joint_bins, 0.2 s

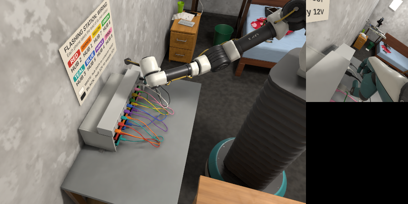R joints 42 31 44 -12 -107 125, 412 -615 954, 7 -12 -99, -86 -51 1, 13, tips 18 27 107, 18 66 108, 7 43 74, -10 40 66, -21 39 59. Torso joints 438. Base. Camera 980 15 1768, -45 -47 -76, -72 70 0

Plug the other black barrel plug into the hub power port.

99 130 179 132 115 135 27 128 130 128 128 127 128 128 128 128 128 128 128 128 128 128 128 128 128 128
